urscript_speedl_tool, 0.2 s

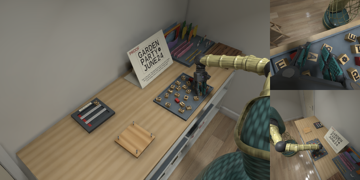R 471 1098 1081, 10 90 -42, -97 1 -23, 38. Base. Camera 1149, 0 71 71, 100 -1 0

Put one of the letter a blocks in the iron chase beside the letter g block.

speedl(in_tool([-0.005, 0.000, 0.006, 0.00, 0.00, 0.00]), a=5)
rq_move(202)
set_base([0.000, 0.000, 0.00])
